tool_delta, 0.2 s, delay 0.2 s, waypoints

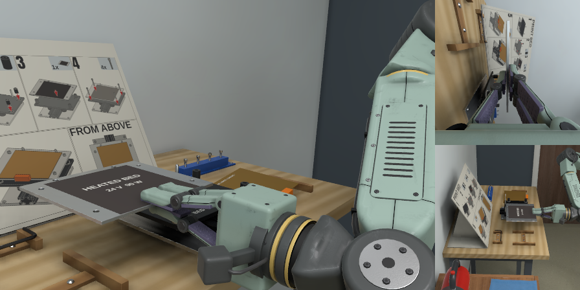R -51 166 453, -79 -3 61, 3 -100 -2, 4. Base. Camera 259, 1 21 98, 100 -5 0

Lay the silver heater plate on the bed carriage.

R406499506508501500496 B500499500
